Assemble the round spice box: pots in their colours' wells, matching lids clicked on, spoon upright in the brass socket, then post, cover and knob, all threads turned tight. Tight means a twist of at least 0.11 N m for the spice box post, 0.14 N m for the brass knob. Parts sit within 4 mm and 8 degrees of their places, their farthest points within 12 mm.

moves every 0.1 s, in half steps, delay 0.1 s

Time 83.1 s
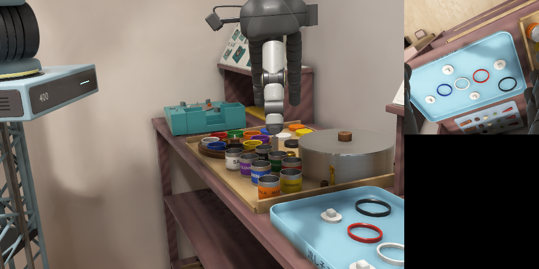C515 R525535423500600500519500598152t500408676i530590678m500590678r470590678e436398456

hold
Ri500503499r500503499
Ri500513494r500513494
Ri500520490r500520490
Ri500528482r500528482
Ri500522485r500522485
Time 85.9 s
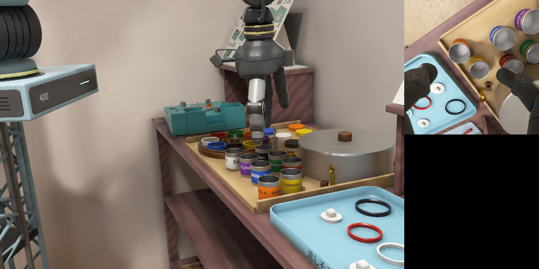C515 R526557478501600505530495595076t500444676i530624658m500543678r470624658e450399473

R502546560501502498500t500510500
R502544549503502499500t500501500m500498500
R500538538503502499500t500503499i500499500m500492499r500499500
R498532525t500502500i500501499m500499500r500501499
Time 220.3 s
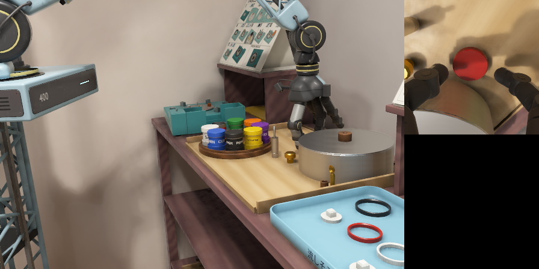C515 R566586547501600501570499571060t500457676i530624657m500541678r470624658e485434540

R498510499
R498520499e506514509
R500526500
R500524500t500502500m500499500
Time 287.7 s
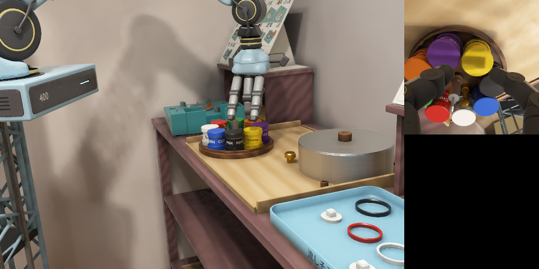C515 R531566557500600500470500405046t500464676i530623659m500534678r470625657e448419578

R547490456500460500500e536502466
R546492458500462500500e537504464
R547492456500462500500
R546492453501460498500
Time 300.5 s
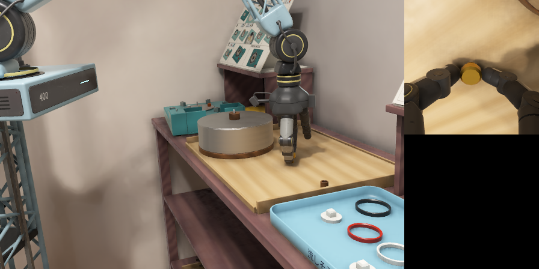C515 R550589529500600500534500594025t500473675i530619662m500522677r470622659e483425523

R500496500i500495504r500492506
R500486500t500511497i500497502r500492506
R500470500501498498500i500499500r500492505
R499444502r500492505
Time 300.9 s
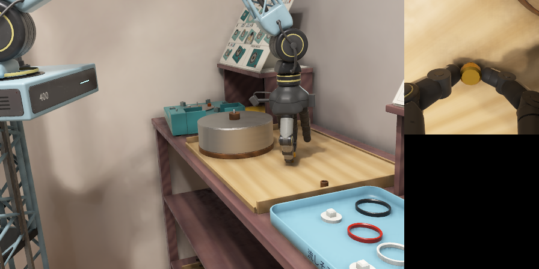C515 R550588529500600500534500594023t500474675i530609670m500521677r470613666e483425523

R496420502500494500500i500501499r500492505
R492412509499484502500r500492505
R488418516499474502500r500492505
R484432521500466500500e458458495
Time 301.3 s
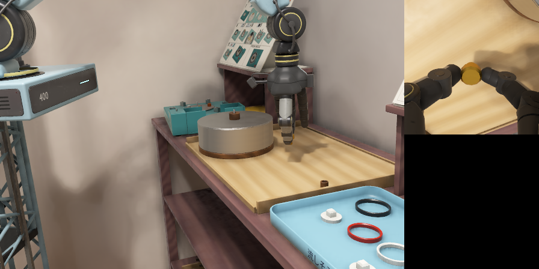C515 R549574530501600500529500596023t500475675i530603673m500521677r470604672e476416521

R482444522500462500500e463464495
R481454523500460500500
R482462524499460502500
R481470523499460502500
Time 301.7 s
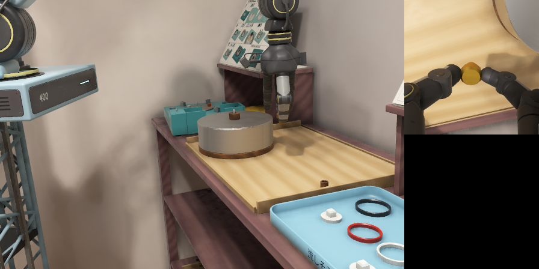C515 R545562534501600500503500600023t500475675i530603673m500521677r470598675e468408520

R481472526502460501500
R480476525502460501500
R481478523500460500500
R481480523500460500500
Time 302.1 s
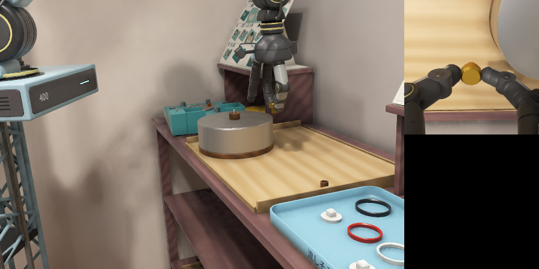C515 R541556539501600500474500597023t500475675i530603673m500521677r470598675e464404518

R481482523500460500500
R482484524500460500500
R481486526500460500500
R480488525499460502500
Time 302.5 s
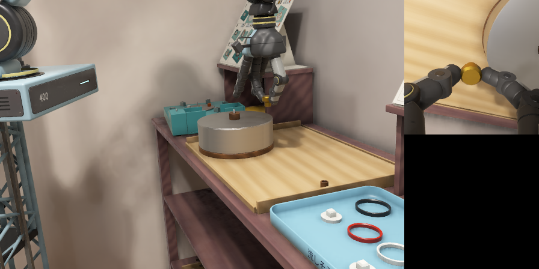C515 R538553544501600500448500585023t500475675i530603673m500521677r470598675e460401516

R481488523501460503500
R481490523502460501500
R481492523500460500500
R480492525500460500500e491492504
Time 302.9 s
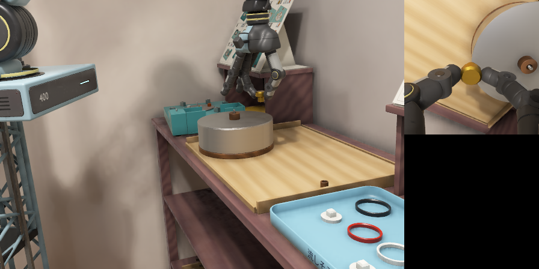C515 R534550549500600500426500567023t500475675i530603673m500521677r470598675e459399514

R481492526500460500500
R482494524500462500500
R481496523500462500500
R481496523500460500500
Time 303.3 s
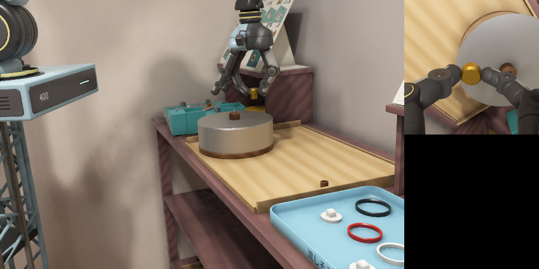C515 R530549554501600500410501543023t500475675i530603673m500521677r470598675e457398515

R481498523502460501500
R480500525502460501500
R480502525500460500500
R482502524500460500500
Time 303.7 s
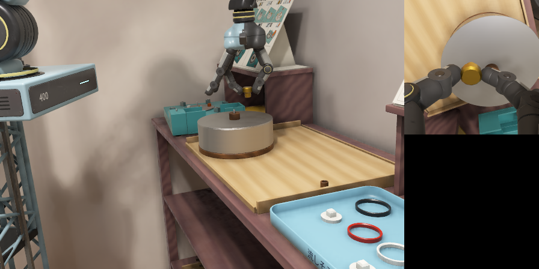C515 R526549559500600501401500516023t500475675i530603673m500521677r470598675e457398513

R482502524500460500500
R482504522500460500500
R480506525500460500500
R480510525500460500500
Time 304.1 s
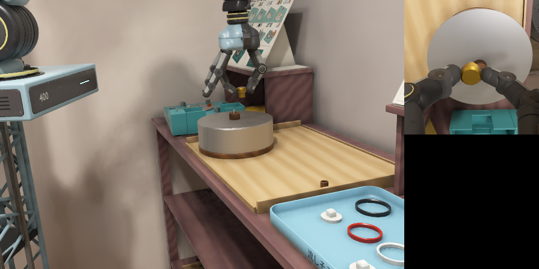C515 R522550564501600500401501487023t500475675i530603673m500521677r470598675e458398512

R481514523500460500500
R482520522502464501500
R483522520502468501500
R489526514500478500500
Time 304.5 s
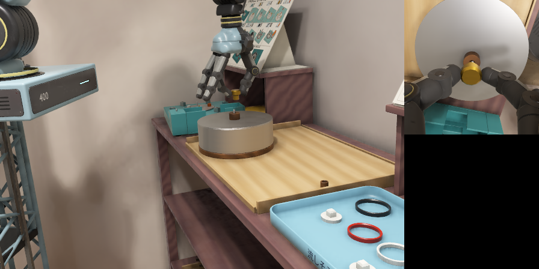C515 R518552569500600500408501460023t500475675i530603673m500521677r470598675e460400512

R495524508500486500500
R498516503
R500506500
hold
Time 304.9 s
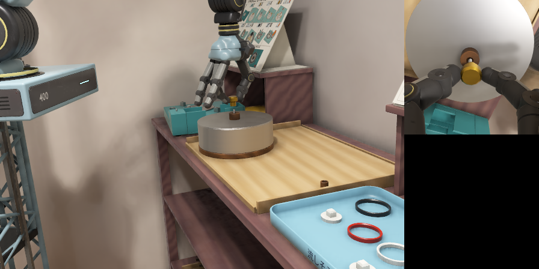C515 R516557571500600500414500450023t500475675i530603673m500521677r470598675e463403513

hold
R500508500
R502516501
R502520501
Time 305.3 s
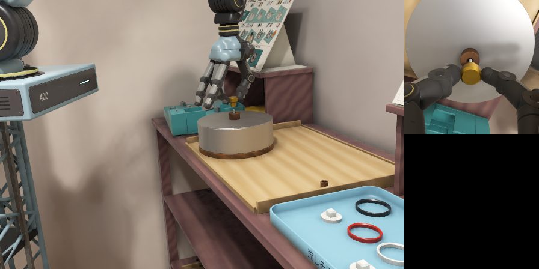C515 R516558571500600501414500450023t500475675i530603673m500521677r470598675e463403513

R500516500
R498510499
R500506500
hold
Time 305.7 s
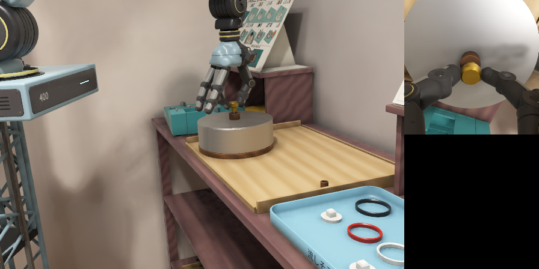C515 R516561571500600501413500450023t500475675i530603673m500521677r470598675e465405514

hold
R497500501499526497500t500512496m500482494e489492521
R499500502501556498500t500513496m500481493
R499500502500584500500t500513495m500480492
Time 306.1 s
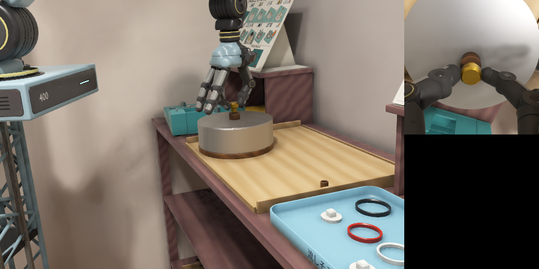C515 R516561571501600501411501455023t500475675i530603673m500521677r470598675e465404515

R500500500500600500500e478488550
R499500502500608500500
R499500502500610500500
R500500500500610500500
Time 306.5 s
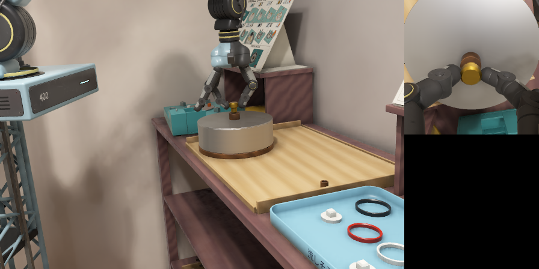C515 R516562571501600500402501520023t500475675i530603673m500521677r470598675e461402524

R500500500500610500500e476494553
R499500502500610500500
R500500500500610500500
R500500500500608500500
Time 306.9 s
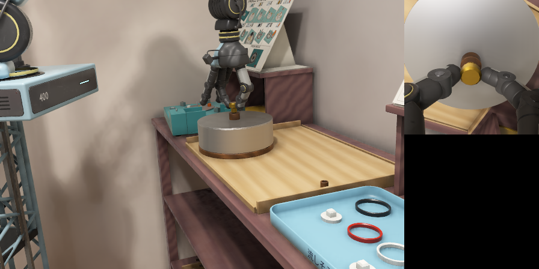C515 R517562571501600500445500583023t500475675i530603673m500521677r470598675e456401534

R500500500500608500500
R500500500500610500500e478502550
R500500500500610500500
R500500500500608500500
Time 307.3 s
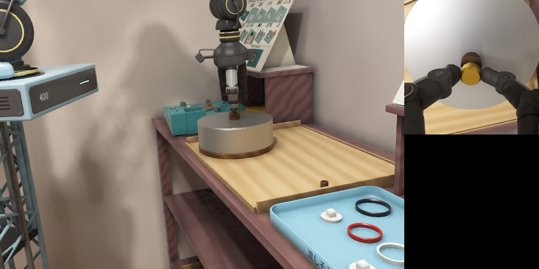C515 R517562571501600500519499598023t500475675i530603673m500521677r470598675e452400543

R500500500500608500500
R498500499500610500500e478506550
R498500499500610500500
R498500499500610500500
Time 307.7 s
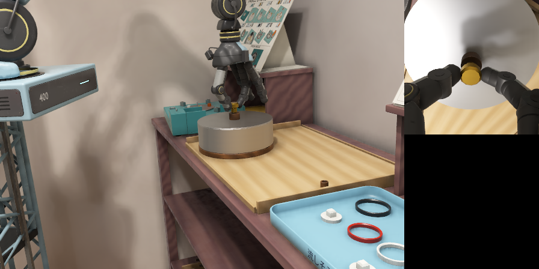C515 R517562571501600500583499556023t500475675i530603673m500521677r470598675e448401553

R498500499500608500500e477512552
R498500499500608500500
R498500499500610500500
R498500499500610500500
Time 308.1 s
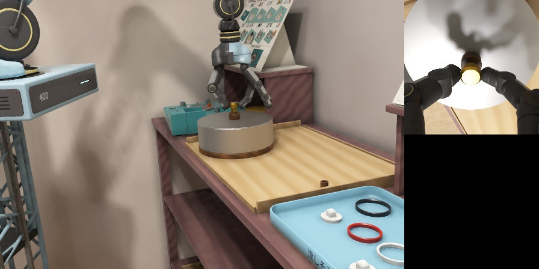C515 R517562571501600500598499482023t500475675i530603673m500521677r470598675e443404563

R498500499500608500500e476520553
R497500501500604500500
R497500501500604500500
R498500499500604500500
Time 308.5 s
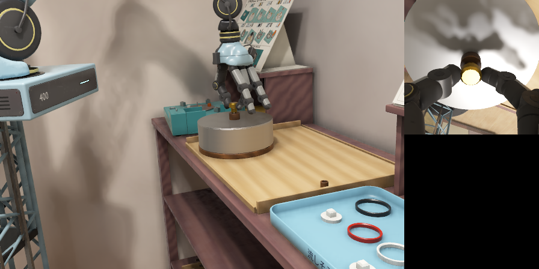C515 R517562571501600500558500418023t500475675i530603673m500521677r470598675e438407573

R499500502500604500500e476528553
R497500501500602500500
R497500501500600500500
R500500500500600500500
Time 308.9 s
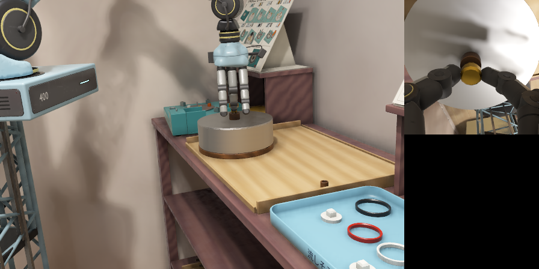C515 R517562571501600500488500401023t500475675i530603673m500521677r470598675e434413583

R500500500500598500500e478536550
R499500502500598500500
R499500502500596500500
R500500500500596500500
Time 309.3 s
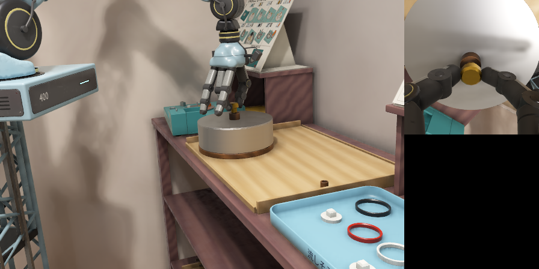C515 R516562571501600500426500433023t500475675i530603673m500521677r470598675e429419593

R500500500500596500500e481538542
R499500502500592500500t500508498i500503498m500487496
R500500500500582500500t500502499i500501500m500497499
R500500500500564500500t500499500m500501500
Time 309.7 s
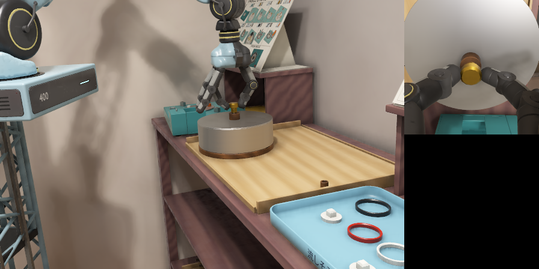C515 R516562571500600500400500494023t500475675i530603673m500521677r470598675e426427601

R500500500500536500500
Rt500499500m500501500
Ri500499501
R498500499t500496500i500501499m500505500r500503498
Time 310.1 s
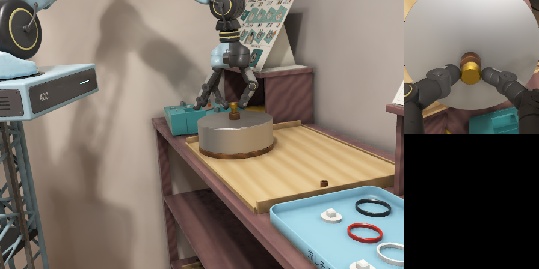C515 R516562571500600500403500524027t500473675i530604673m500523677r470598675e425430604

Ri500502499
Rt500496500m500503500
Rt500499500i500508495m500502500r500509495
R501502498i500510493r500516490
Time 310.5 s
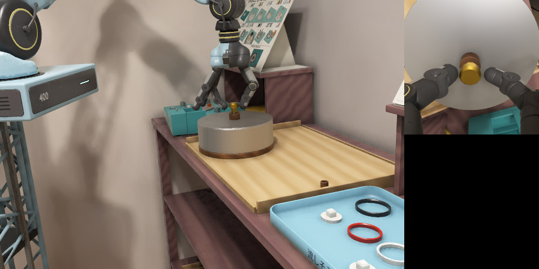C515 R516562571500600500403500523034t500470675i530605672m500527677r470600674e425430603

Ri500508495m500502500r500516489
Rt500499500i500511491r500513490
Ri500510491r500510492
Ri500510492r500507494
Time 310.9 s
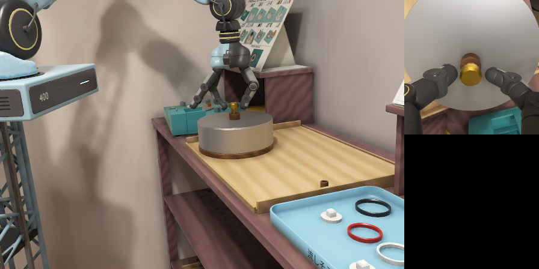C515 R516562571500600500403500523036t500469676i530614666m500529677r470617663e425430603

R498500499500482500500i500506495r500505496e498496499
R498500499500454500500
R498498499500430500500
R499498497500414500500i500502498e513466468
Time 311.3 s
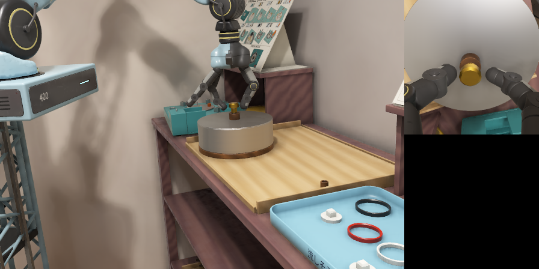C515 R516562571500600500401500515037t500468676i530624657m500529677r470624658e425429603

R499500497500408500500
R500500500500406500500
R501498498500404500500
R501498498500402500500e517466459
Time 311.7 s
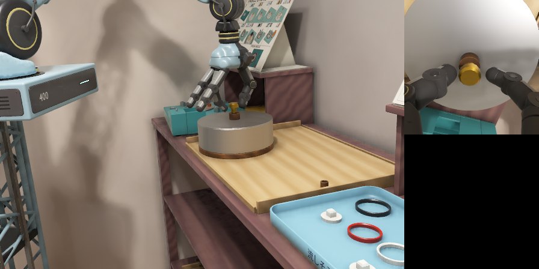C515 R516562571500600500414500448037t500468676i530622659m500529677r470625657e428421595

R501498498500402500500
R500500500500402500500
R501498498500402500500
R501498498500400500500e518472457
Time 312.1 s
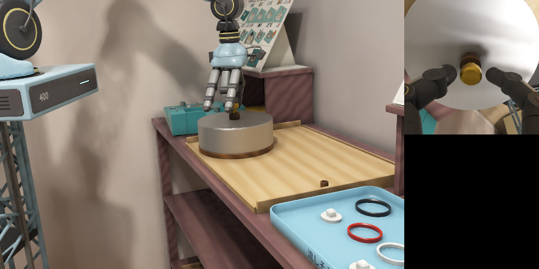C515 R516562571501600500468500405037t500468676i530622659m500529677r470625657e433414586

R500500500500398500500
R500500500500398500500
R501500498500398500500
R501498498500396500500
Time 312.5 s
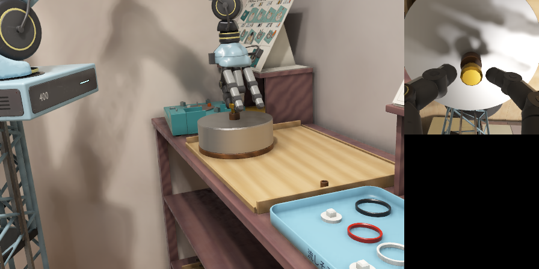C515 R517562571501600500539500408038t500468676i530622659m500529677r470625657e437409576

R500500500500396500500e520482453
R500500500500396500500
R500500500500394500500
R500498500500392500500
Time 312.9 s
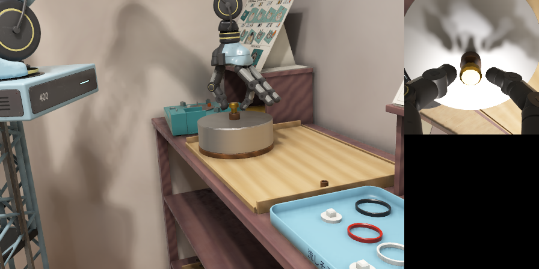C515 R517562571501600500591499458038t500468676i530622659m500529677r470625657e441405566

R500498500499390502500
R499498502499388502500e522490455
R500500500500388500500
R500500500500390500500
